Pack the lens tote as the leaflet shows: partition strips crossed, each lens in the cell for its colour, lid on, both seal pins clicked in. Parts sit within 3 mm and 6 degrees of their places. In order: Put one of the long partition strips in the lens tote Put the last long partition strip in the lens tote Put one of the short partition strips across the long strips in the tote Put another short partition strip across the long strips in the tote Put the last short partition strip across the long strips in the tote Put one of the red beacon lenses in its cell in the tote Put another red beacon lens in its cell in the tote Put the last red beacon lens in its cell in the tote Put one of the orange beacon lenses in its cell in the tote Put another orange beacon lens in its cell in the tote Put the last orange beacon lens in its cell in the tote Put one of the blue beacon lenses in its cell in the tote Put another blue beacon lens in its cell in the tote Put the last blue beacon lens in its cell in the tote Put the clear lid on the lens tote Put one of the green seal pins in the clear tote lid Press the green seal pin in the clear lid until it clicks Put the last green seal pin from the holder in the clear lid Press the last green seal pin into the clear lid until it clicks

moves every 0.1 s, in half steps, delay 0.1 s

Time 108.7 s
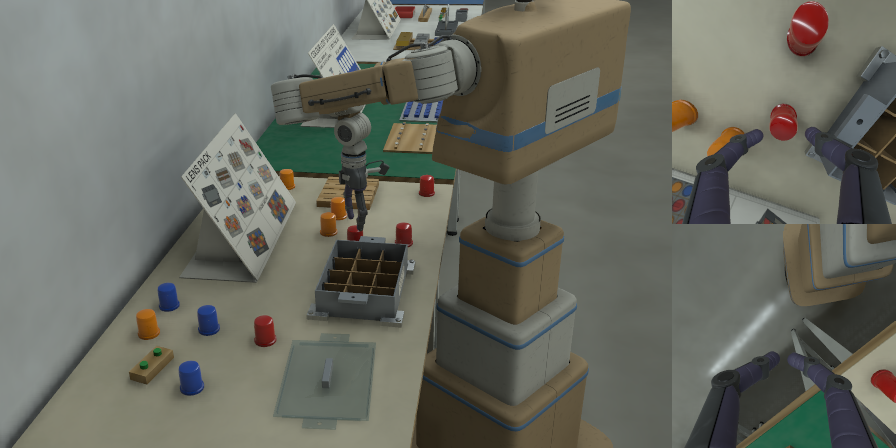C528 R608709749500600499415500448009t500487646i500512646e647610773 L498714666500600500533500406048t500533646i500468647e469624627

L500516496e503496508
L498532495499502502500e503500511
L499532497e503504508
L501518498e503508504
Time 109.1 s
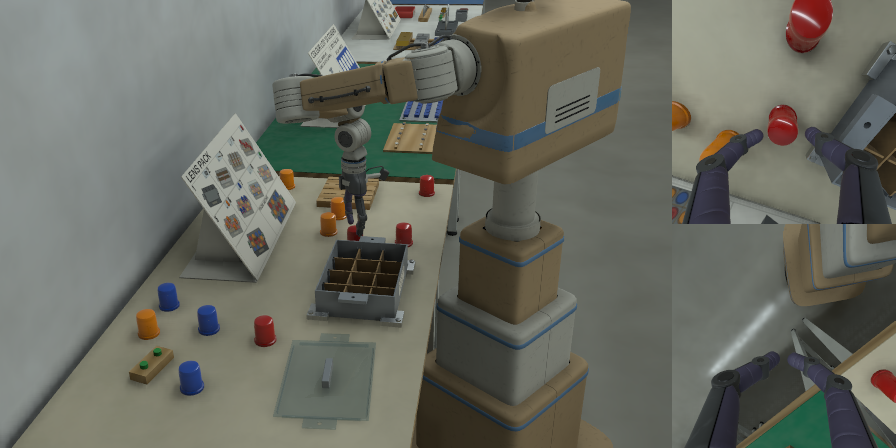C528 R608709749500600499415500448009t500487646i500512646e647610773 L498719666499600499532500405048t500533646i500468647e470624629

L501506498e500504500
hold
hold
hold
Lt500494500i500505500
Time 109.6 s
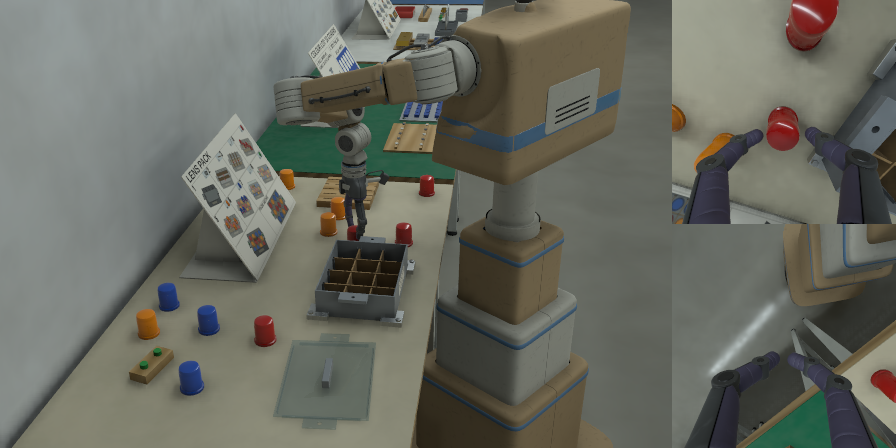C528 R608709749500600499414500448009t500487646i500512646e647610773 L498720666499600500532500405048t500533646i500468647e470625629

hold
Li500505500
Lt500494500i500505500
Lt500494500i500505500
Lt500498499i500503499
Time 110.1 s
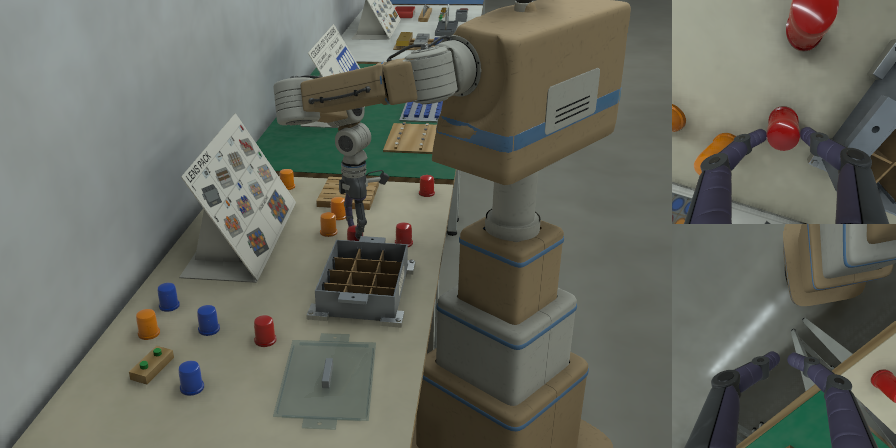C528 R608709749500600499415500448009t500487646i500512646e647610773 L498720666499600500532500405037t500525647i500472647e470625629

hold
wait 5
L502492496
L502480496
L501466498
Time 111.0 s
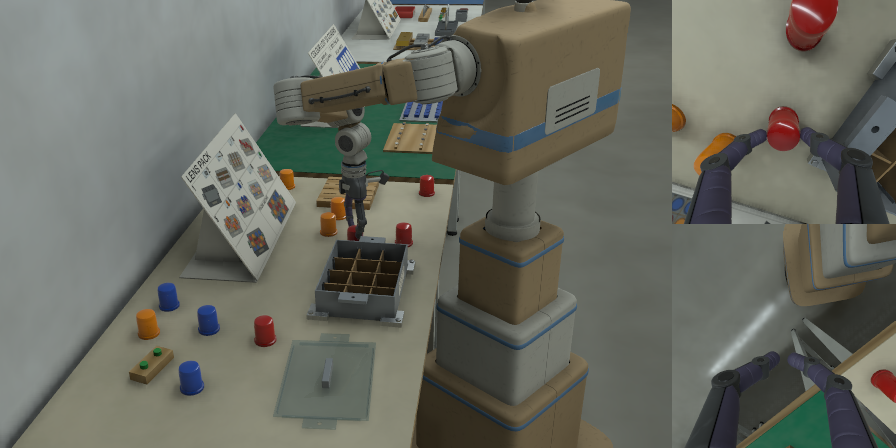C528 R608709749500600499415500448009t500487646i500512646e647610773 L498719666499600500532500405037t500527646i500473647e470624629

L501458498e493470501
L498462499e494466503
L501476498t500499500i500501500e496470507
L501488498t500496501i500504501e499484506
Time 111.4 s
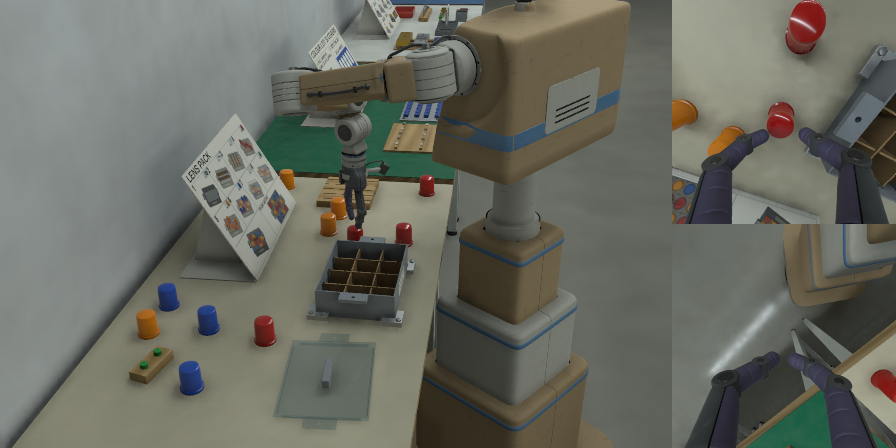C528 R608709749500600499415500448009t500487646i500512646e647610773 L498712666499600500532500405034t500525646i500475646e469618629

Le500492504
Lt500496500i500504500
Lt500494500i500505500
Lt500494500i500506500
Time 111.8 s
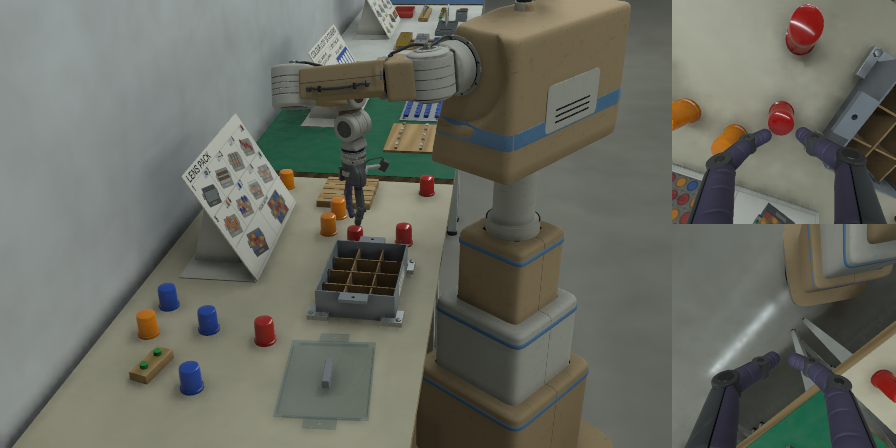C528 R608709749500600499415500448009t500487646i500512646e647610773 L498711666499600500532500405026t500521646i500479647e469617630

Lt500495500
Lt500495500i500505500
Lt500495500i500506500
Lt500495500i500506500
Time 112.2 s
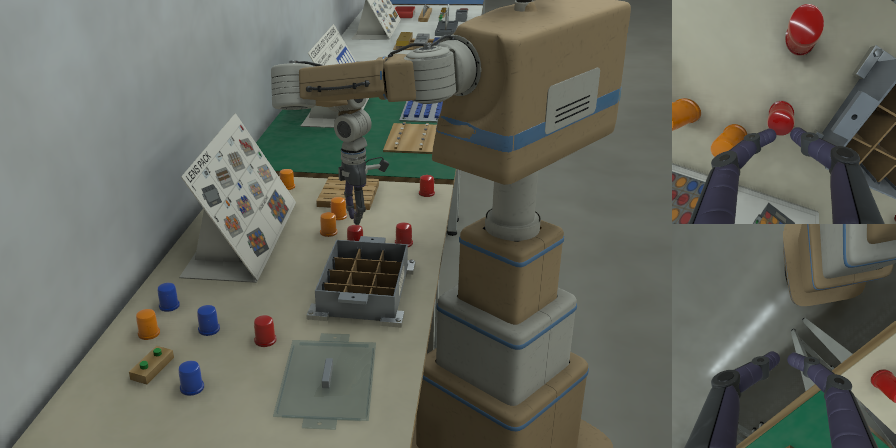C528 R608709749500600499415500448009t500487646i500512646e647610773 L498711666499600500532500405013t500514646i500484647e469617630

Lt500495500i500506500
Lt500510500i500492500
Lt500522500i500479500
hold
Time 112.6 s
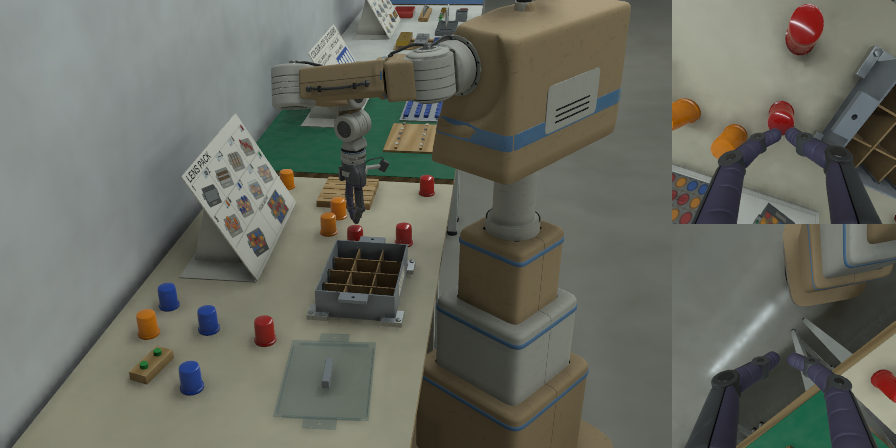C528 R608709749500600499415500448009t500487646i500512646e647610773 L498711666499600500532500405012t500515646i500486647e469617630

hold
hold
hold
hold
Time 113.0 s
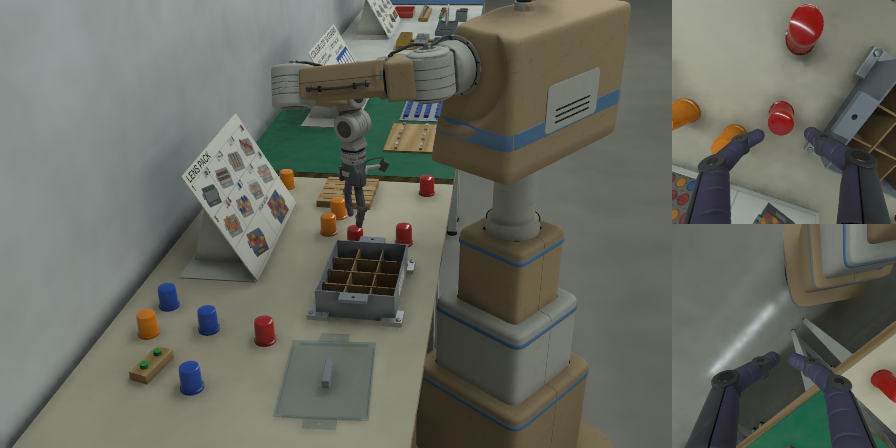C528 R608709749500600499415500448009t500487646i500512646e647610773 L498711666499600500532500405048t500532646i500468647e469617630

hold
L502506501
L500514504
L501512503
hold
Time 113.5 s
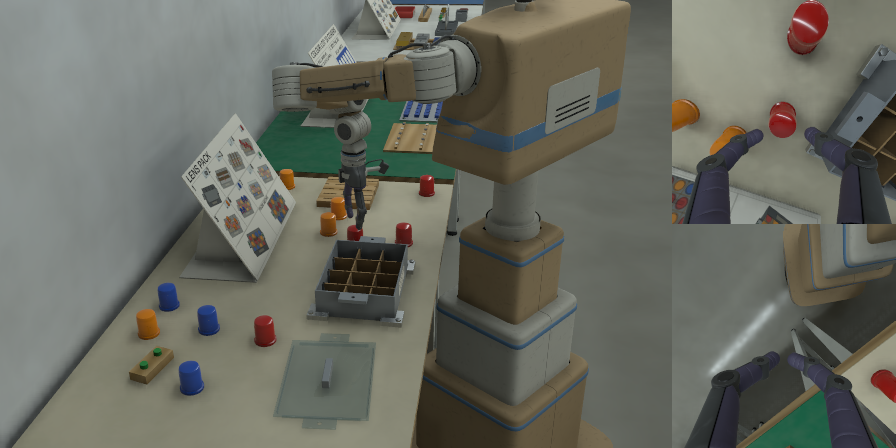C528 R608709749500600499415500448009t500487646i500512646e647610773 L498713667499600499532500405048t500532646i500468647e469619630

hold
L501498498
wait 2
L501516498501500498500
L502530501503498499500
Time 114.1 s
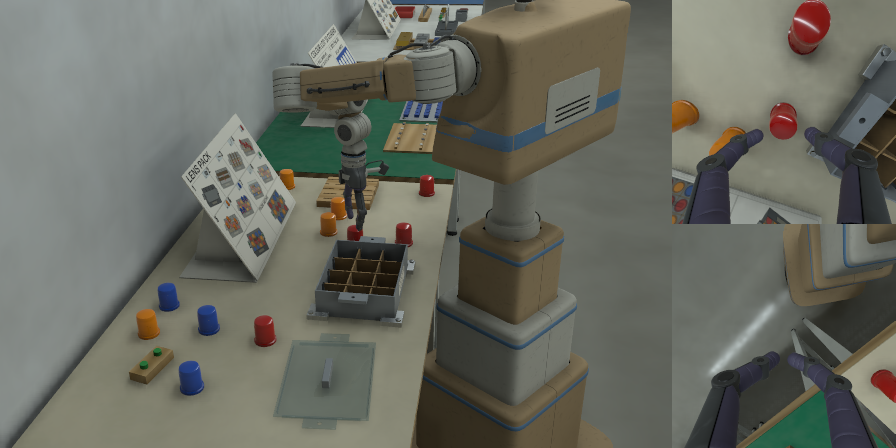C528 R608709749500600499415500448009t500487646i500512646e647610773 L498715667500600500532500405048t500532646i500468647e469620630

L501530498
L501518498
hold
L501500498
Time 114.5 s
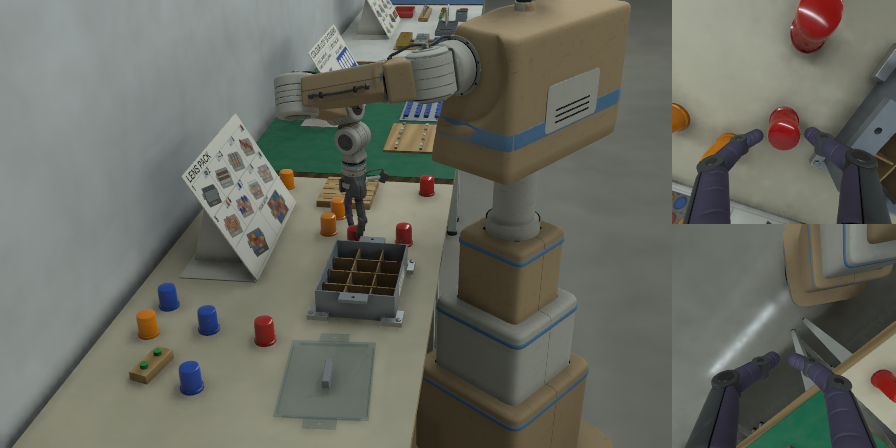C528 R608709749500600499415500448009t500487646i500512646e647610773 L498720667500600500533500406048t500532646i500468647e470623630

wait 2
Lt500495500i500506500
hold
Lt500495500
Lt500494500i500506500
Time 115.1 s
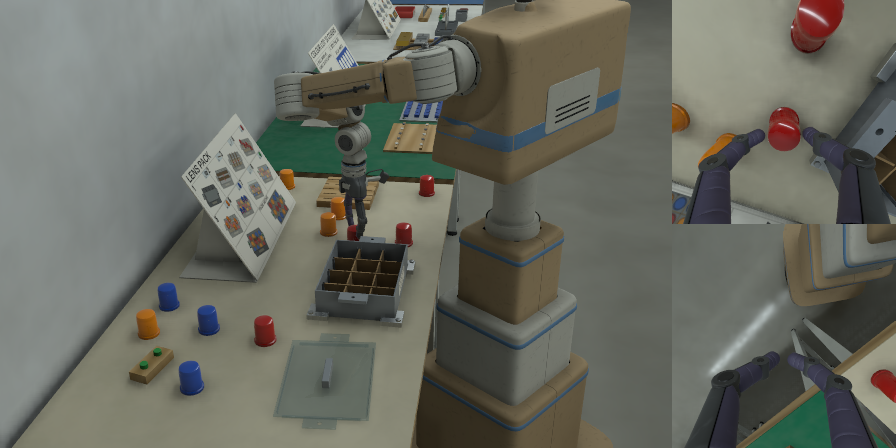C528 R608709749500600499415500448009t500487646i500512646e647610773 L498720667500600501533501406039t500528646i500472647e470623630

Lt500497500i500502500
Lt500498499i500504499
Lt500499499
hold
Li500503499
hold
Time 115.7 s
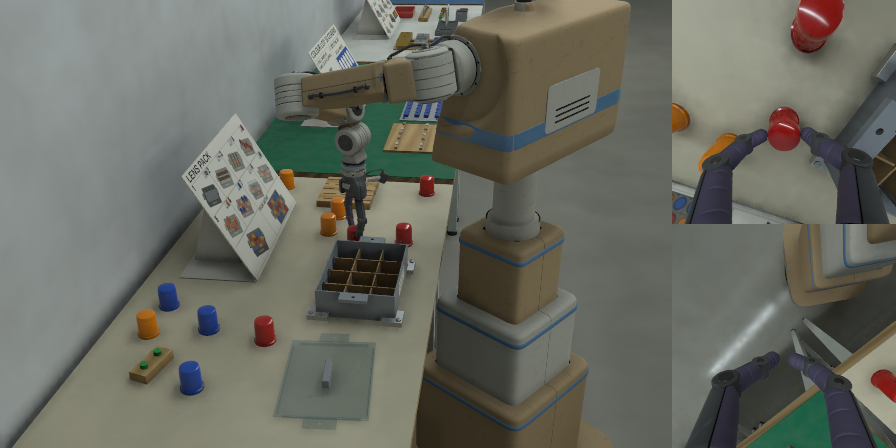C528 R608709749500600499415500448009t500487646i500512646e647610773 L498720667500600501533501406037t500527646i500474647e470623630

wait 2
L501492498
L501480498
L501468498
L499458497
